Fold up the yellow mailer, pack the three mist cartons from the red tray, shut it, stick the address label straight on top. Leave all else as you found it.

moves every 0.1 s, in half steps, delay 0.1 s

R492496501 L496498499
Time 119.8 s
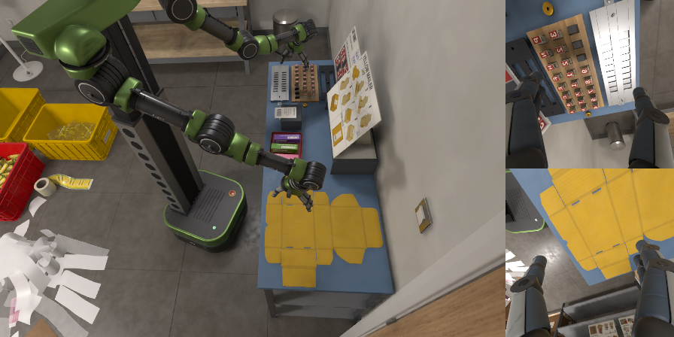C557 R513782395500600500592500460126t500425646i512574647m488574647e451695412 L530795612500600500408500540126t500575645i512426647m488426647e469726567

B500498501
B500492503
B501484506
B502475509
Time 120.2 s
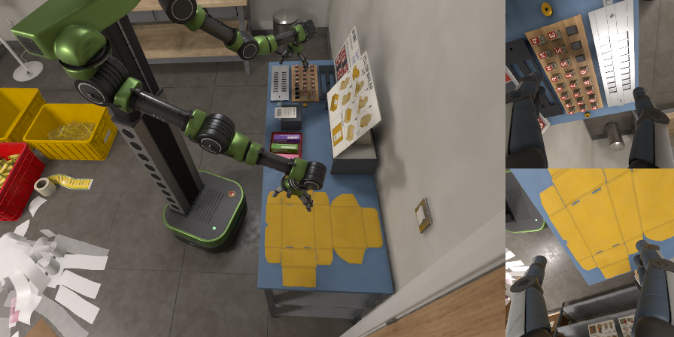C557 R513781395500600500592500461126t500425646i512574647m488574647e451694411 L528795612500600500408500539126t500575645i512426647m488426647e468726566

L495492493 B502468513
B502460515
B503453518
B504447520
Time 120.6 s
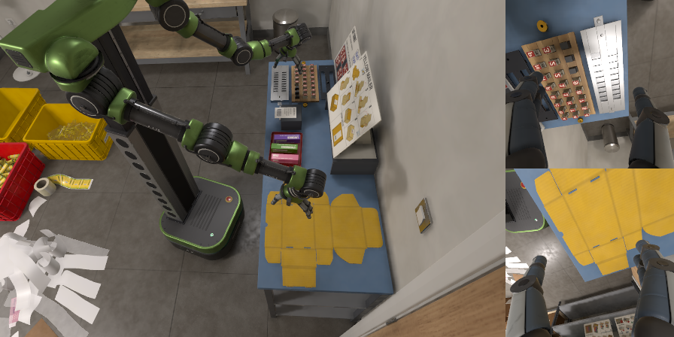C557 R511782386500600500593500464126t500425646i512574647m488574647e450694402 L519795603500600500407500536126t500575645i512426647m488426647e461727557

B504443523
B504438524
B504434526
B505430527
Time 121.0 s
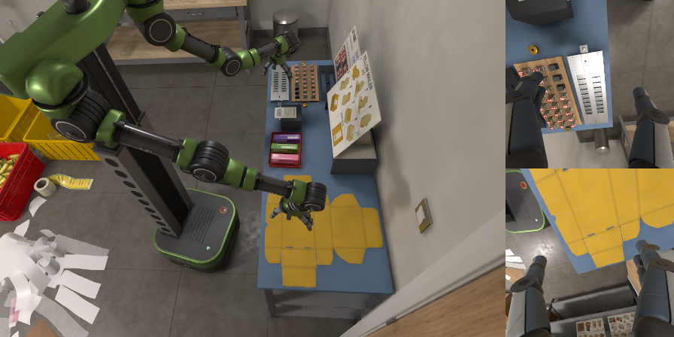C557 R510782372500600500596500470126t500425646i512574647m488574647e448694384 L503795590500600500404500530126t500575645i512426647m488426647e449726540

B505428528
B505426528
B505427528
B506427528
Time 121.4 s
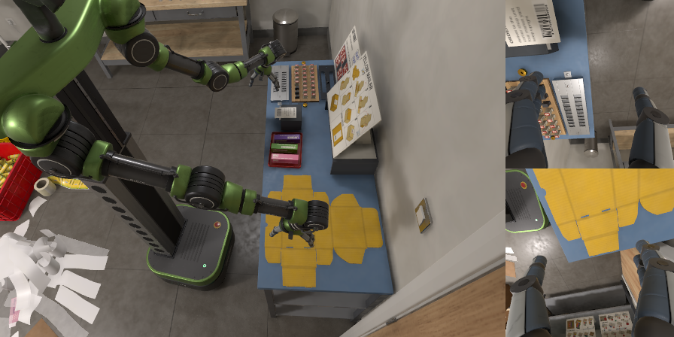C557 R510782354500600500598500478126t500425646i512574647m488574647e447694362 L485795571500600500402500522126t500575645i512426647m488426647e436726518

B506429528
B505431527
B504435526
B504439524
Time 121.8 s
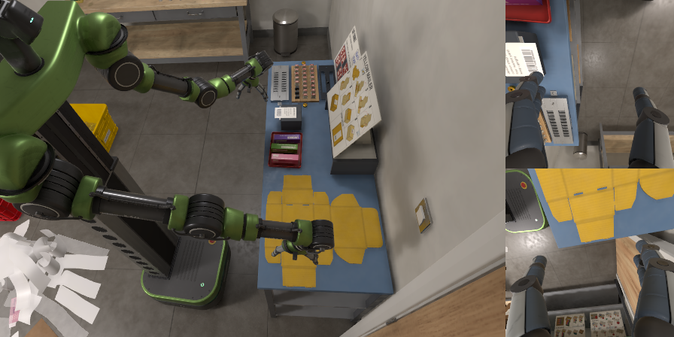C557 R512782338500600500599500486126t500425646i512574647m488574647e448694340 L470795551500600500401500514126t500575645i512426647m488426647e425726494

B504444522
B503450519
B503456517
B502463514
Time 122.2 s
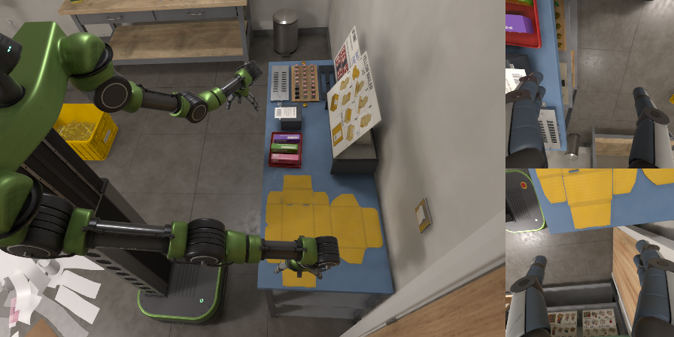C557 R514782325500600500600500493126t500425646i512574647m488574647e450694323 L458794535500600500400500507126t500575645i512426647m488426647e417726475

B502470512
B501478509
B501486506
hold
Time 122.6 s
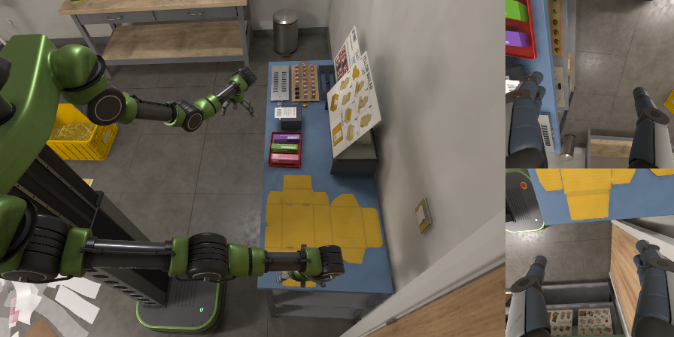C557 R515782318500600500600500496126t500425646i512574647m488574647e452694313 L453794527500600500400500504126t500575645i512426647m488426647e413726464

hold
hold
Lt500502499i500498499m500498499 B500499500
Lt500509496i500491496m500491496
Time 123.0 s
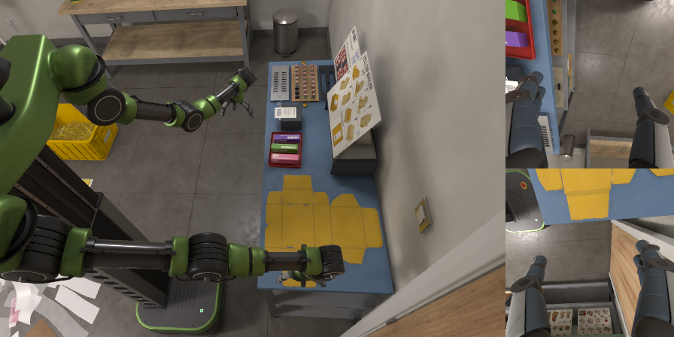C557 R516782319500600500600500496126t500425646i512574647m488574647e452694312 L453795527500600500400500504126t500575645i512426647m488426647e413726463

Lt500519489i500481489m500481489
Lt500523484i500476485m500476485
Lt500519485i500480486m500480486
hold
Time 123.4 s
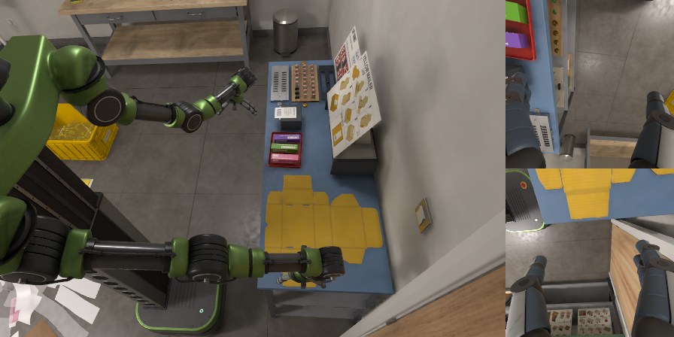C557 R516782318500600500600500496126t500425646i512574647m488574647e452694312 L453795526500600500400500504126t500596633i512405635m488405635e412726462

hold
hold
hold
Rt500498499i500502499m500502499
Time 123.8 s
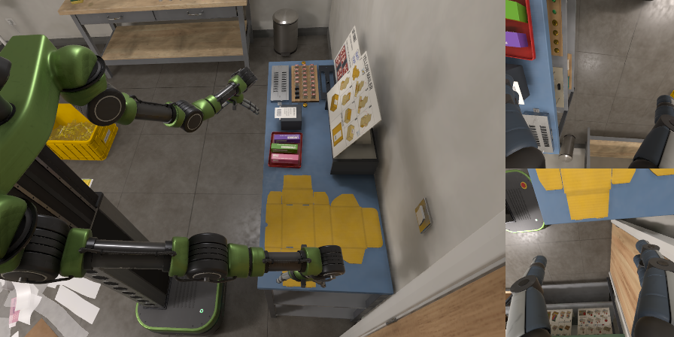C557 R516782318500600500600500496126t500425646i512574647m488574647e452694312 L453795527500600500400500504126t500601628i512398629m488398629e413726462

Rt500491495i500509495m500509495
Rt500481489i500519489m500519489
Rt500476484i500524485m500524485
Rt500481486i500520486m500520486
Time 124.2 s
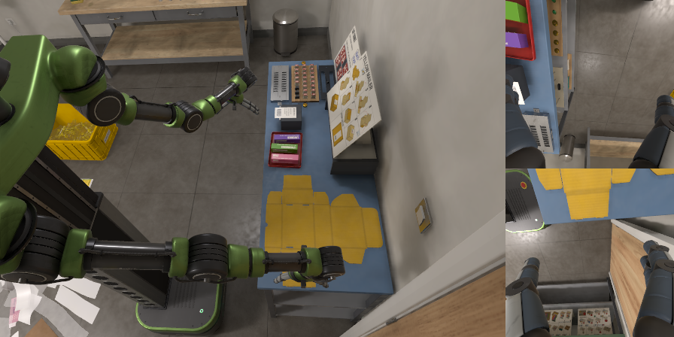C557 R516782318500600500600500496126t500412639i512586640m488586640e452694312 L453795526500600500400500504126t500601628i512398629m488398629e412726462

Rt500489491i500512491m500512491
hold
hold
hold
R512512460485504484500t500509506i500490506m500490506 L512500482500508500500t500494504i500506503m500506503
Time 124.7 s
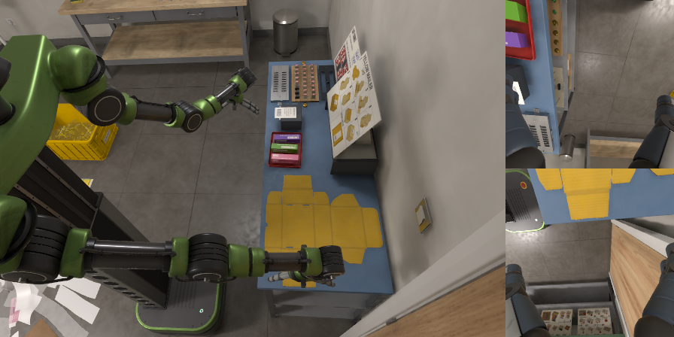C557 R516782318500600500600500496126t500397627i512602629m488602629e452694312 L453795527500600500400500504126t500601628i512398629m488398629e413726462

R529528423471508466500t500513509i500487508m500487508 L527502465500516500500
R540542392460512453500i500487508m500487508 L538504452500522502500t500494504i500505503m500505503
R550542378455514446500t500510507i500489508m500489508 L542504444500526502500t500499501
R567532349444514433500t500512508i500487508m500487508 L552502428498532501500t500495504i500504503m500504503
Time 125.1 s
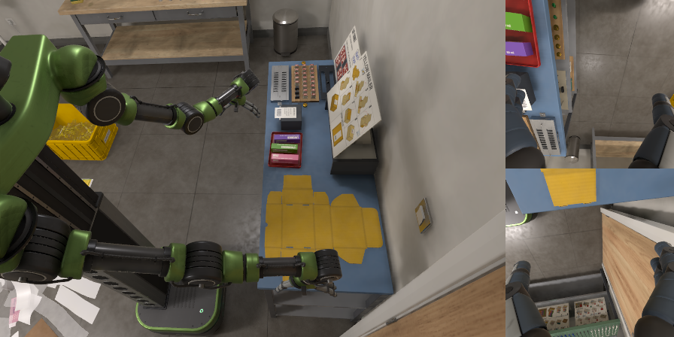C557 R520786308513598487599486493126t500408635i512590636m488590636e446706310 L457795523500600500401500511126t500596632i512404633m488404633e414727460

R582514320432514416500t500513508i500487508m500487508 L564502410497538503500t500498501i500504502m500504502
R584482310426510404500t500512507i500487506m500487506 L574500396497542503500t500495503i500504502m500504502
R576448321426502398500t500512504i500489504m500489504 L575498390497542503500t500500499i500501500m500501500
R557412347429492399500t500511502i500490502m500490502 L572496388497542503500
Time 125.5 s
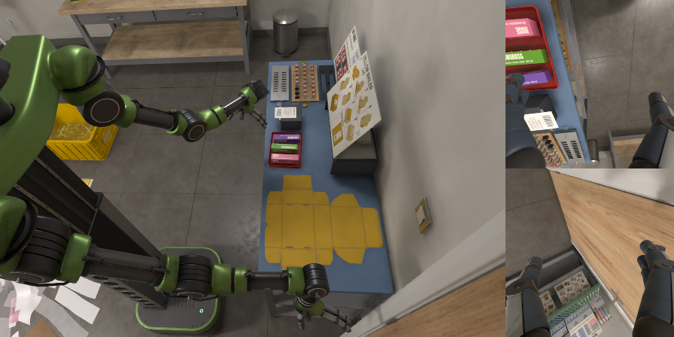C557 R533789280549574454583444498126t500422644i512576645m488576645e436719306 L467796509497600499405498531126t500592634i512408635m488408635e417730452

R539386380433484400500t500513500i500487500m500487500 L572492386500542502500t500502499
R518368418436474405500t500511500i500489500m500489500 L570494385500544500500t500501500
R500360455439466411500t500511500i500489500m500489500 L570494387501544496500
R483362494443456421500t500511500i500489500m500489500 L572494388501544494500
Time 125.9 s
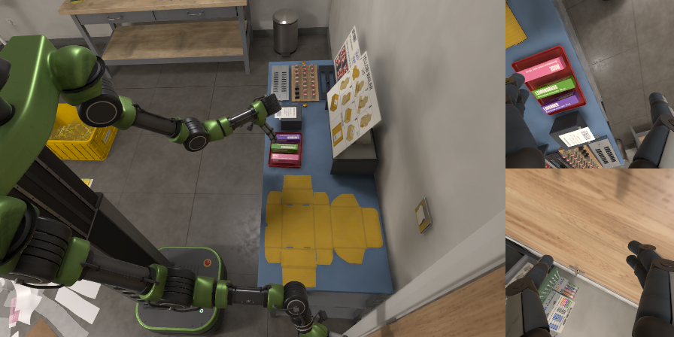C557 R543771257578515440540414530106t500437646i512561647m488561647e421732302 L479796491495600499415496553126t500593633i512408635m488408635e420731442

R469370528447448430500t500511500i500489500m500489500 L572494388504544493500
R457390560454440444500t500511500i500489500m500489500 L572496388504546491500
R446412582462434454500t500511500i500489500m500489500 L572496388505546489500
R436438596473430465500t500511500i500488500m500488500 L572496388506546485500
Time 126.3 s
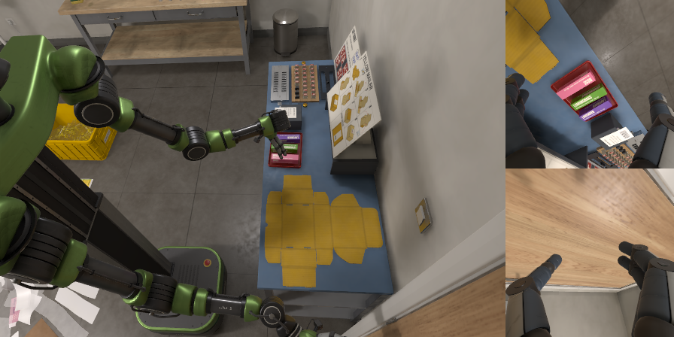C557 R539748259587465466492421560081t500450646i512548647m488548647e404741301 L492795472499600502432498573126t500593634i512408635m488408635e422733432

R430458596486432474500t500511500i500488500m500488500 L569496393506544485500
R440474578494446484500t500512500i500488500m500488500 L552498418503534486500
R457482551496464489500t500512500i500488500m500488500 L533496446502522490500
R471488534497476493500t500512500i500488500m500488500 L520498470501514494500
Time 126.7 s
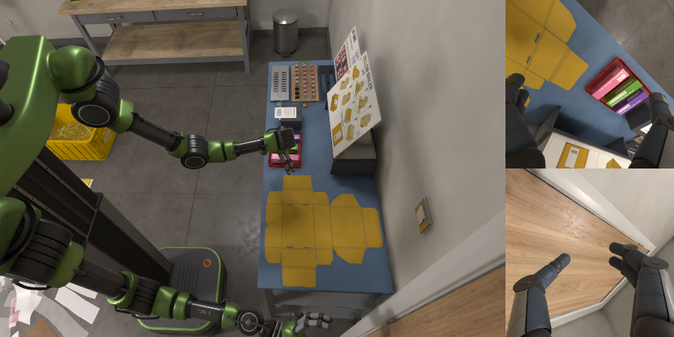C557 R529740275586449503457431559053t500464646i512534647m488534647e389746301 L504795454507600504452499588126t500593634i512408635m488408635e423734424

R477490525499482494500t500505499i500496499m500496499 L513498479501510496500
R476488521499486494500t500514496i500489497m500489497 L513500480501510496500
R477488519499486496500t500504499i500497499m500497499 L511498480499508494500
R477490519499486498500t500511497i500492498m500492498 L511498478499508494500
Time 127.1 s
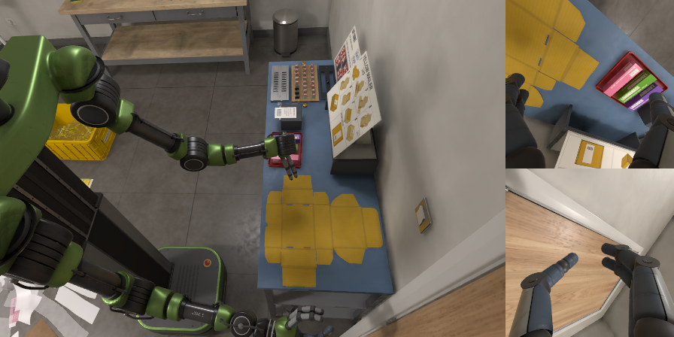C557 R525738281583446513448434554031t500476645i512524646m488524646e385747302 L507795450510599505459500591126t500593634i512408635m488408635e423734422

R479492520499486498500t500497502i500501502m500501502 L511498478501508496500
R478492522499486498500t500503500i500498500m500498500 L511498478501510496500
R478490522500486498500t500494502i500503501m500503501 L511498478501510496500
R457486541499474496500t500496501 L524498460502518492500
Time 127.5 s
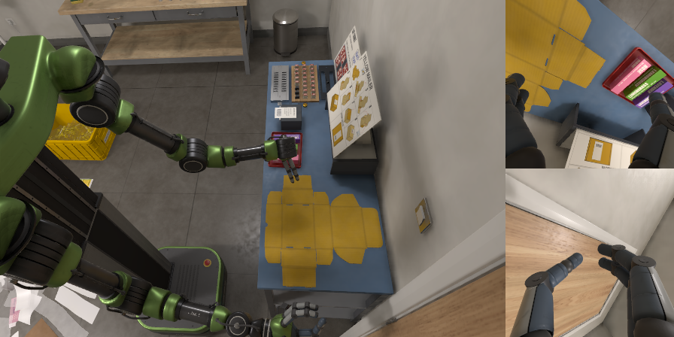C557 R522737284580444520442435550022t500481644i512520646m488520646e383748302 L510795446513599504464501593126t500593634i512408635m488408635e422734420

R422478570496454491500i500502501m500502501 L540496434503528486500
R390490601489436493500 L557494407503538478500
R373512618481426504500 L564492394504544474500
R368552623470424522500 L566492388503546472500
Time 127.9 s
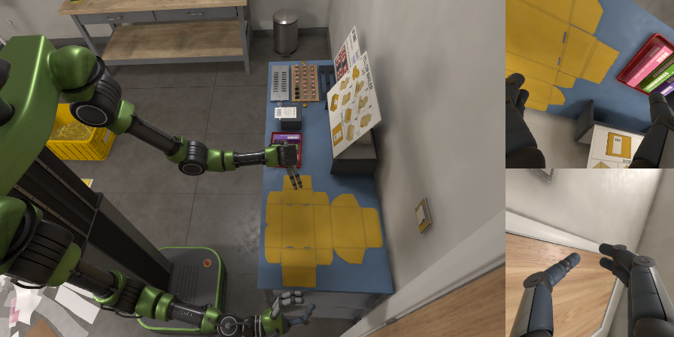C557 R511735295572442538431438537028t500477645i512522647m488522647e375749304 L516794437520598503477501597126t500593634i512408635m488408635e422734417

R365590616466426541500 L564490386503546472500
R361622599463432559500 L551492407501536478500
R356642577464440574500 L530494443499522485500
R349654548465450588500
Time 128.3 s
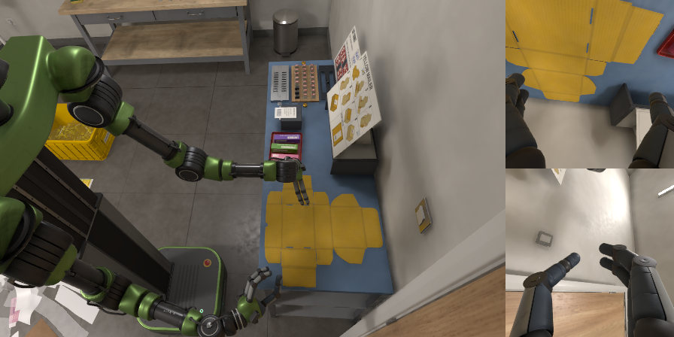C557 R489748315558464573432430519028t500477645i512522647m488522647e364749307 L527793418535594498503501600126t500593634i512408635m488408635e422735411

R338658523466462601500
R326652498465474611500
R316642477466486617500
R348606472471494598500
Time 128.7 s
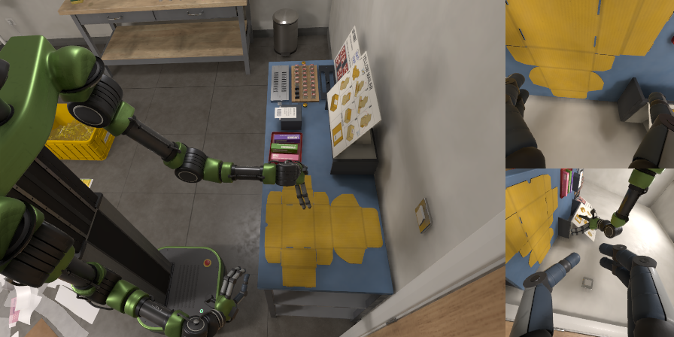C557 R463774321545508589472407523028t500477645i512522647m488522647e354748312 L529793415537593496507501600126t500593634i512408635m488408635e421735410

R404562479481498561500
hold
hold
hold
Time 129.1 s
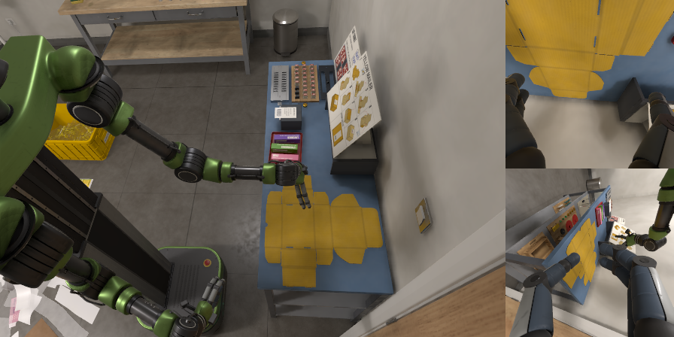C557 R443789318534536587513407534028t500477645i512522647m488522647e350747315 L529793415537593496507501600126t500593634i512408635m488408635e421735410

hold
R498498500
hold
L495498503
R498498501 L495496503
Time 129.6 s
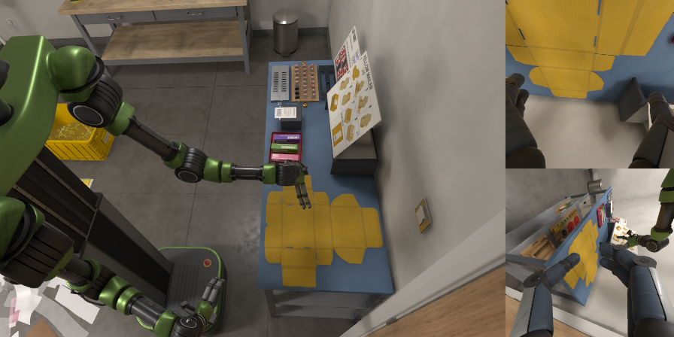C557 R443789317533537587513407535028t500477645i512522647m488522647e350748314 L529793415537593496507501600126t500593634i512408635m488408635e421735410

hold
hold
hold
L498500501
R498506500e502508499 L498506501e502506500
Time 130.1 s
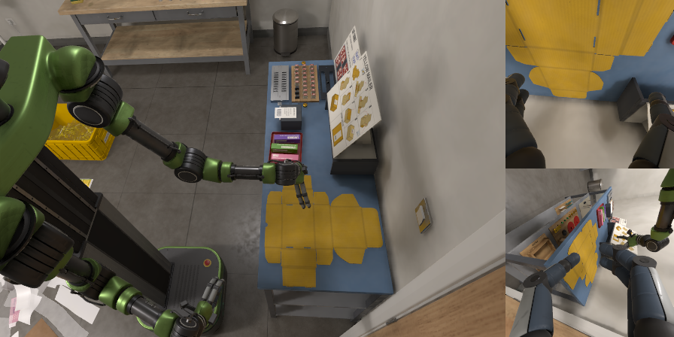C557 R443789318533537587513407535028t500477645i512522647m488522647e350747315 L529792416537593496507501600126t500593634i512408635m488408635e421735411

R498520500e502522499 L498520501e502520500
R498538500e502538499 L498536500e502538499
R498552500e500550498 L498552500e502548499
R498562500e502554499 L498562500e502552499
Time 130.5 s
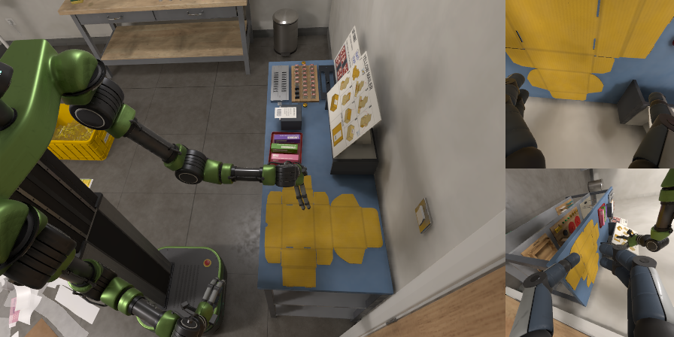C557 R443793318533537587513407535028t500477645i512522647m488522647e350750314 L529797416537593496507501600126t500593634i512408635m488408635e421738411

R498564500e502554499 L498564500e502552499
R498560501e500554498 L498558501e502552499
R498554501e500554498 L498552501e502552499
R498550501e500554498 L498548501e502552500
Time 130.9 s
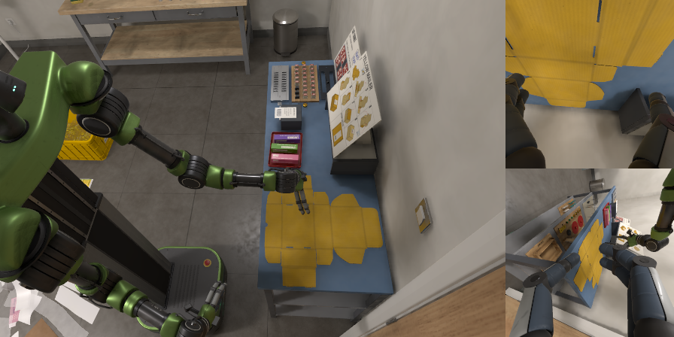C557 R443804317533537587513407535028t500477645i512522647m488522647e350759314 L529807416537593496507501600126t500593634i512408635m488408635e421747410

R498550500e500554498 L498550500e502552499
R498550500e500554498 L498550500e502552499
R498550500e500554498 L498550500e502552499
R498550500e500554498 L498548500e502552499
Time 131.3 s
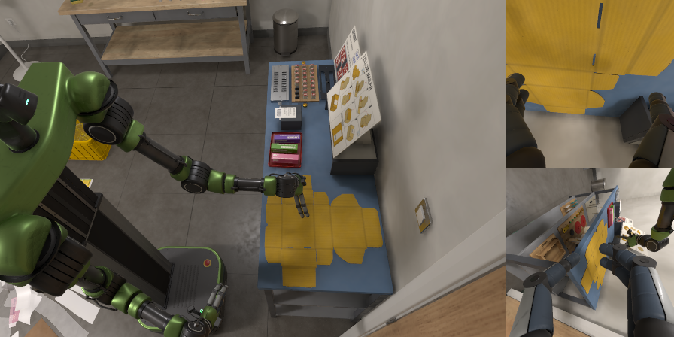C557 R443812318533537587513407535028t500477645i512522647m488522647e350768314 L529816416537593496507501600126t500593634i512408635m488408635e421756411

R498544501e500554498 L498542500e500552500
R498530501e500544500 L498530501e500544500
hold
hold
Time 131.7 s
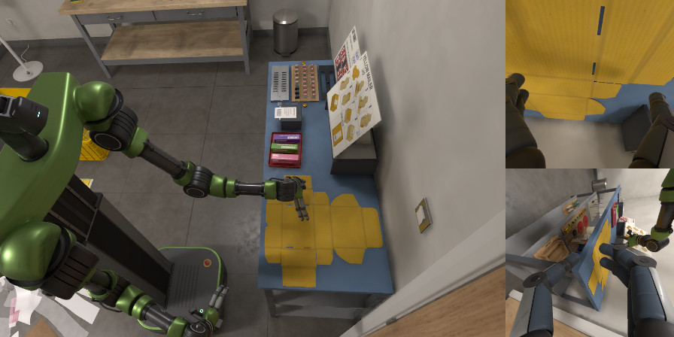C557 R443819318533537587513407535028t500477645i512522647m488522647e350777315 L529823416537593496507501600126t500593634i512408635m488408635e421764411

hold
L498500500
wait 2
L500516498503500513500
R498500500 L502534499504500526500
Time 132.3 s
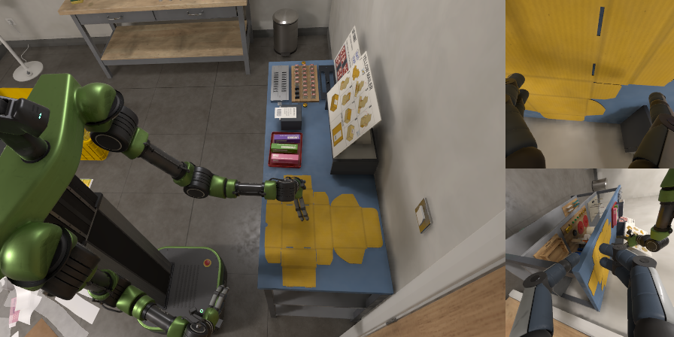C557 R443819318533537587513407535028t500477645i512522647m488522647e350778315 L529823416537593496507501600126t500593634i512408635m488408635e421766411

L505548497506500534500
L505552497506498536500
L502542499504498528500
L498530500502500517500
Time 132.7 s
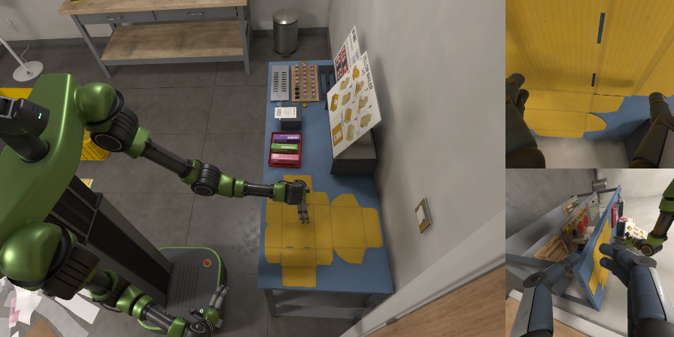C557 R443819318533537587513407535028t500477645i512522647m488522647e350778315 L529830416522598499506500600126t500593634i512408635m488408635e432757409

L496522501
L496518501
L496518501
L498516500
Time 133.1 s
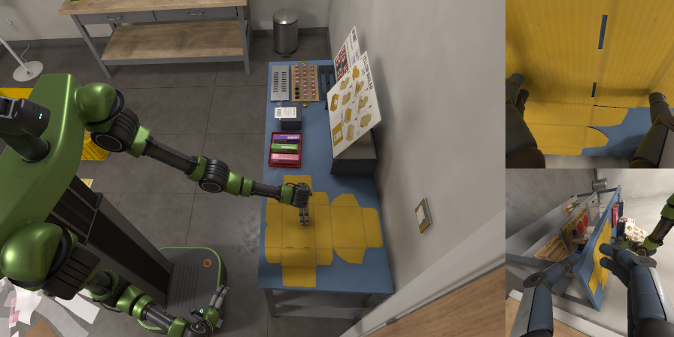C557 R443819318533537587513407535028t500477645i512522647m488522647e350778315 L529835416514599500506499600126t500593634i512408635m488408635e439750408

L498512500
hold
hold
Li500501501
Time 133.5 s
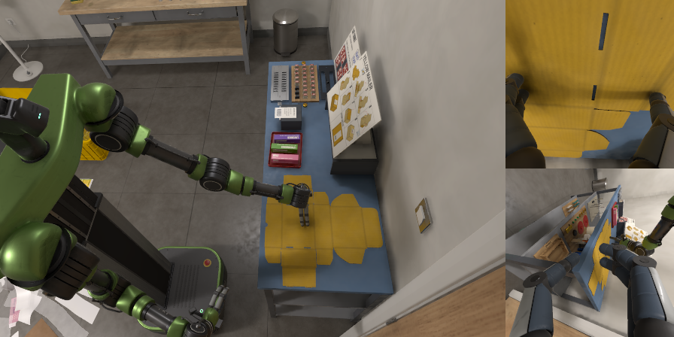C557 R443819318533537587513407535028t500477645i512522647m488522647e350778315 L529837415514599499507500600126t500594633i512407634m488408635e441748408

Lt500499500
hold
L493506496i500502501
L487508487
L481508477t500499501i500502502
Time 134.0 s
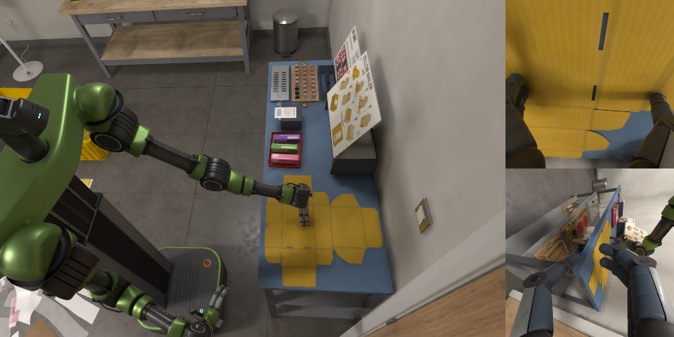C557 R443819318533537587513407535028t500477645i512522647m488522647e350778315 L529837415514599499507500600126t500593633i512407634m488408635e441748408

L474508469i500502501
L470508464504500501500
L466508461
L463508458t500497502
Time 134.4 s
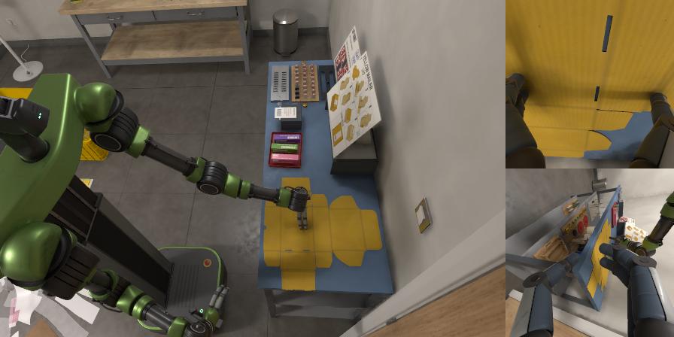C557 R443819318533537587513407535028t500477645i512522647m488522647e350778315 L527837411514599498506501600126t500594633i512409635m488408635e438752407

L461510456i500501501
L460510453
L458510451
L457508449i500501501
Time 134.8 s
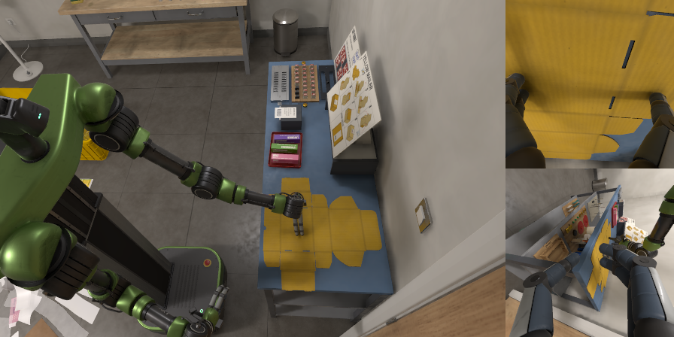C557 R443819318533537587513407535028t500477645i512522647m488522647e350778315 L522837404514599498506501600126t500594633i512408634m488408635e432757404

L457508447
L457508447503502503500t500497502
L455508446i500502502
L456508444
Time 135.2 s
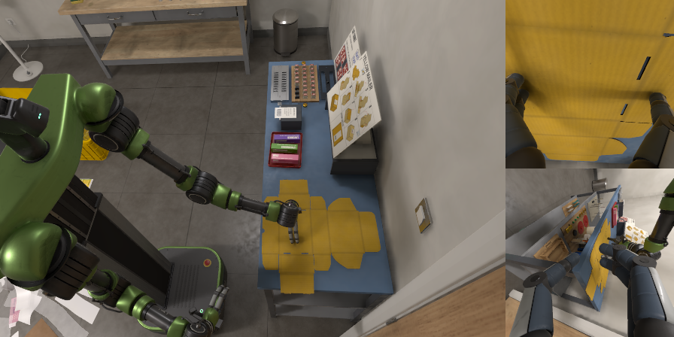C557 R443819318533537587513407535028t500477645i512522647m488522647e350778315 L516837395514599499506500600126t500593633i512407634m488408635e427760401

L456508444
L456508444
L456508444
L457508447504502501500i500504502
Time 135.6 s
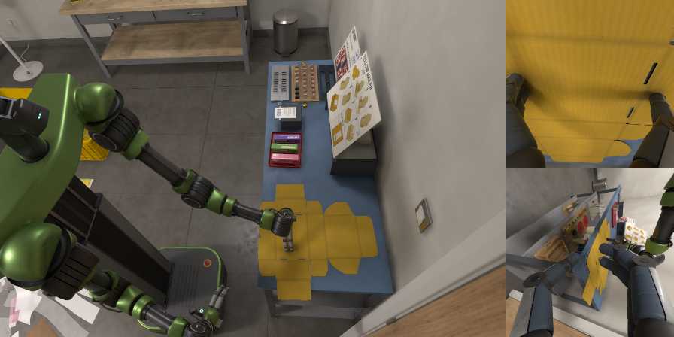C557 R443819318533537587513407535028t500477645i512522647m488522647e350778315 L509837386513599499507500600126t500593633i512407634m488408635e422763398

L457508449t500497503i500504503
L459508449
L460508451i500504503
L462508454
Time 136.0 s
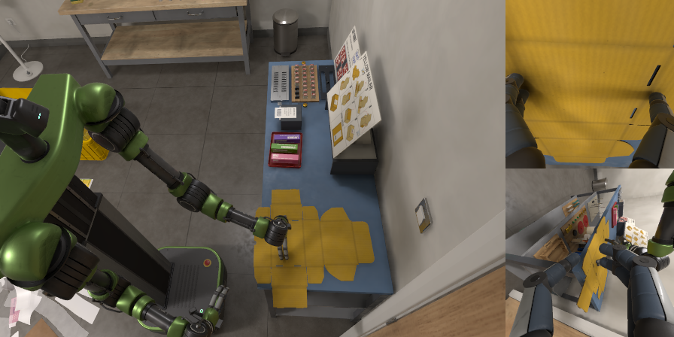C557 R443819318533537587513407535028t500477645i512522647m488522647e350778315 L504837377513599499507500600126t500593634i512407634m488408635e418765396

L463508456t500501499i500503502m500501501
L465510459t500496502i500506504m500506504
L468510462t500490505i500510506m500511506
L470508464t500487507i500513507m500512506
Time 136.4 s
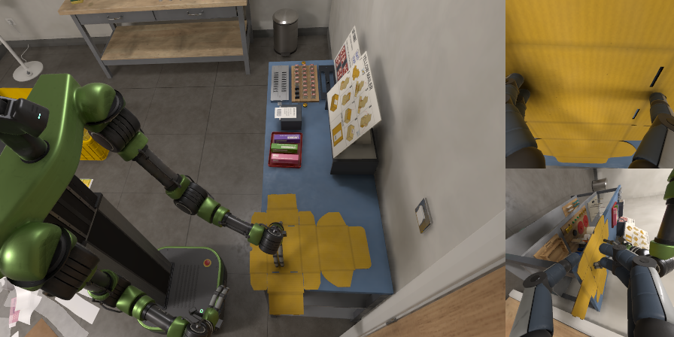C557 R443819318533537587513407535028t500477645i512522647m488522647e350778314 L499837370513599499507500600126t500593634i512407634m488410636e415766393

L471510468t500488506i500510505m500507503
L475504476503502503500t500494504i500505503m500501501
L480490487t500498501i500501501m500497499
L487482495t500501500i500499500m500495498
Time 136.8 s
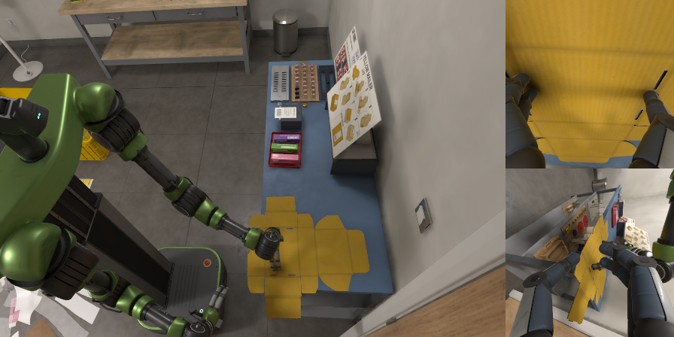C557 R443819318533537587513407535028t500477645i512522647m488522647e350778314 L495836365513599499507500600126t500587637i512413637m488416639e414766392

Lt500502499i500498499m500496498
Lt500507496i500495497m500494496
hold
hold
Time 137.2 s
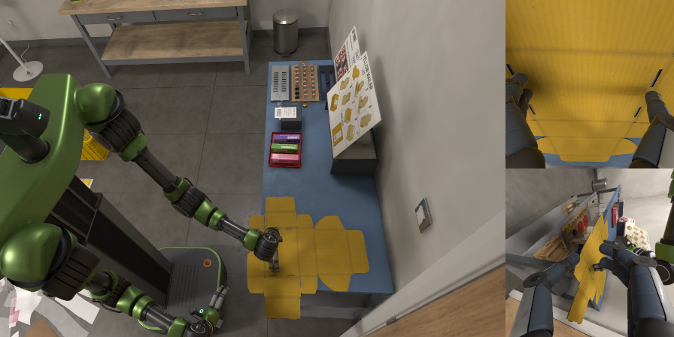C557 R443819317533537587513407535028t500477645i512522647m488522647e350778315 L494834365512599500508499600126t500591635i512410636m488411636e413767391

L500498502
hold
hold
L500498502
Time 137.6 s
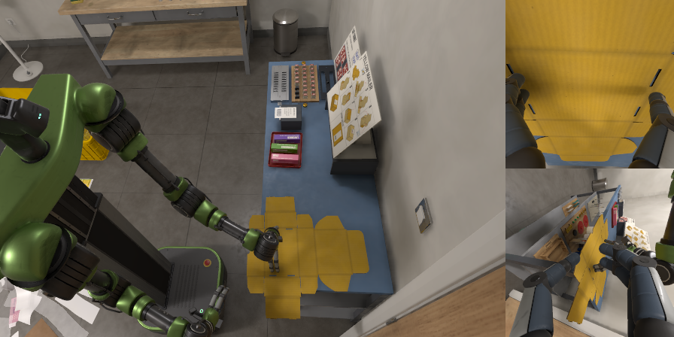C557 R443819317533537587513407535028t500477645i512522647m488522647e350778315 L494834365512599500508499600126t500593634i512408635m488408635e413766391

L501498502
hold
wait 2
L520500536500498498500
L543502570500496498500
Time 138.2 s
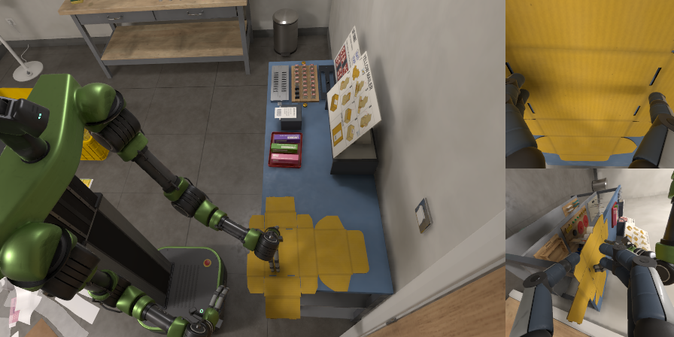C557 R443819317533537587513407535028t500477645i512522647m488522647e350778315 L495834365512599500508499600126t500593634i512408635m488408635e413766391

L561502599500492500500
L566502604500492500500
L555504589500494500500
L540510567500496498500
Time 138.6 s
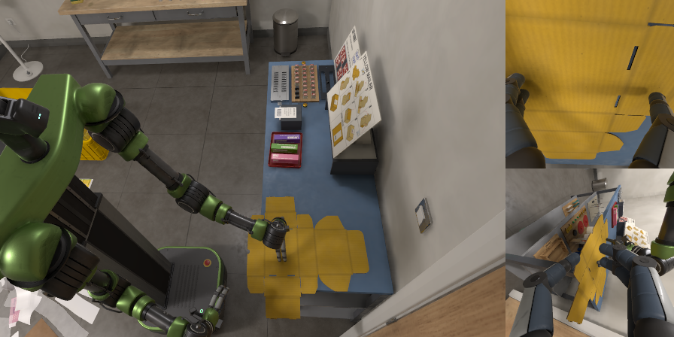C557 R443819317533537587513407535028t500477645i512522647m488522647e350778315 L503834378512599500505499600126t500593634i512408635m488408635e418765395

L522516538
L506520516
L494516499
L487510485500500500500
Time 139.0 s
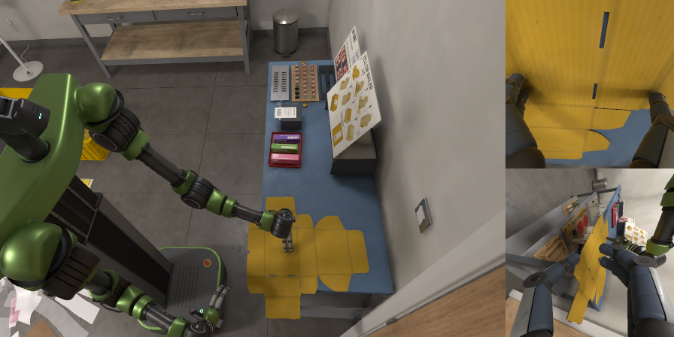C557 R443819318533537587513407535028t500477645i512522647m488522647e350778315 L509837387512599501503499600126t500593634i512407634m488408635e422763398

L479510475i500502501
L475508465502502500500t500499500
L470508460
L467508457504504501500
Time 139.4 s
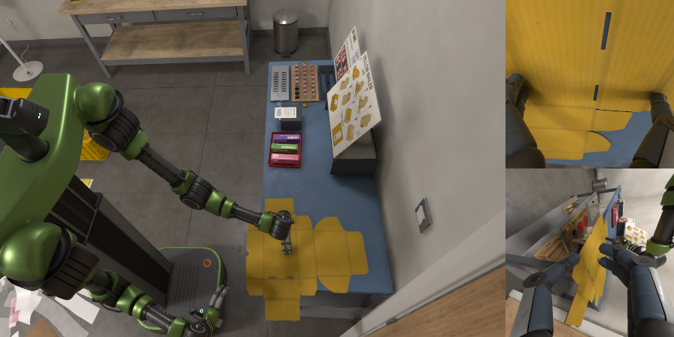C557 R443819318533537587513407535028t500477645i512522647m488522647e350778314 L507837384513599499503500600126t500595633i512408634m488408635e421763397

L464508452504504501500t500498502i500501501
L464508452504506501500
L464508452t500497502
L466508455
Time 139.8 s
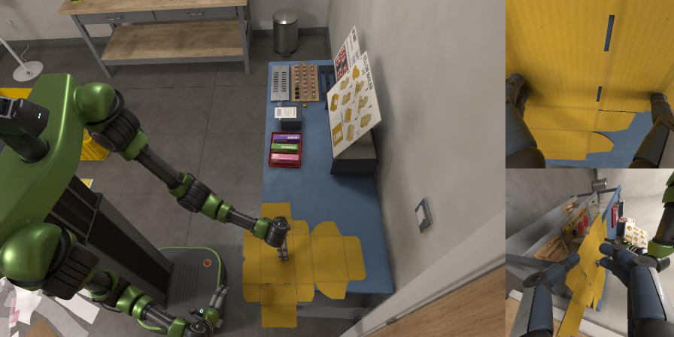C557 R443819318533537587513407535028t500477645i512522647m488522647e350778314 L503837376513599499504501600126t500595633i512407634m488408635e418765395

L466508455504504501500i500502502
L468508460t500497502i500503502
L471508464504504501500t500497502
L474504469502504500500
